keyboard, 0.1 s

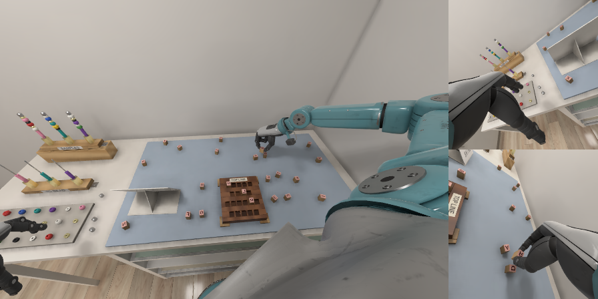R 171 481 491, 0 100 1, -82 0 57, 4, tips 15 33 124, 15 61 125, 7 45 63. L -421 391 73, 0 100 0, 40 0 -92, 96, tips 15 12 123, 21 -106 124, 4 -106 125. Base. Head -35 45. Camera 551, 0 71 71, 100 0 0

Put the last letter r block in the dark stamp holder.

R> a5 s9 q8 x4
